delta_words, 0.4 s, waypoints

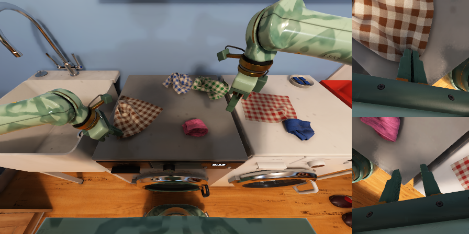R 189 281 278, 0 100 0, 55 0 84, 35. L -230 407 242, 28 94 21, 62 -1 -78, 2. Base. Head 0 52. Camera 1297, 0 78 62, 100 0 0

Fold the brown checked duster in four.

L left 1 up 1 near 2 tipaway 0 open 1 B500500500 E501500
